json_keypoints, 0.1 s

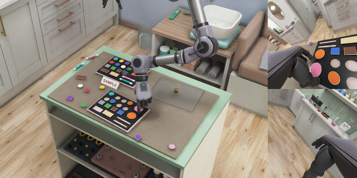R 544 -327 104, 0 0 -100, 100 0 0, 96, tips 15 -12 123, 26 105 124, 5 106 125, -16 106 122, -40 102 103. L 166 535 39, 0 0 -100, 34 -94 0, 32, tips 14 -15 125, 23 -78 126, 5 -45 65, -12 -42 57, -28 -39 52. Base. Camera -82 1749 1222, 17 -74 -65, -97 -23 0
{"right": {"points": [544.1, -327.0, 223.7, 486.1, -327.0, 103.7, 602.1, -327.0, 103.7], "thumb": [15.0, -12.1, 123.1], "index": [25.9, 105.4, 124.4], "middle": [5.0, 106.3, 125.3], "ring": [-16.1, 106.2, 121.7], "little": [-39.7, 102.0, 103.2]}, "left": {"points": [165.8, 535.1, 159.4, 174.7, 510.9, 39.3, 156.9, 559.5, 39.4], "thumb": [14.3, -14.5, 124.5], "index": [23.3, -77.9, 125.7], "middle": [5.0, -44.7, 64.7], "ring": [-11.6, -41.7, 57.3], "little": [-27.5, -39.2, 52.4]}, "base": [0.0, 0.0, 0.000]}

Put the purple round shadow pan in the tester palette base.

{"left": {"points": [165.7, 535.6, 165.9, 174.4, 512.0, 45.9, 157.0, 559.4, 45.9], "thumb": [14.7, -15.7, 124.5], "index": [23.3, -77.4, 125.7], "middle": [5.0, -44.2, 69.7], "ring": [-11.6, -40.7, 61.8], "little": [-27.4, -38.2, 55.9]}, "base": [0.0, 0.1, 0.000]}
